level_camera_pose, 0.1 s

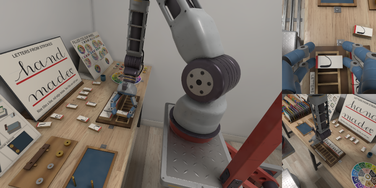R -48 454 532, -14 83 -53, -98 -6 16, 52, tips 18 -34 147, 18 34 146, -18 35 146, -18 -35 147. Base. Camera 521, 5 54 84, 100 -9 0
R488614383486583447402494516052t500500500i500500500m500500500r500500500 B500500500

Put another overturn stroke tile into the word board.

R488615381486583446401494516052m500497500r500502500
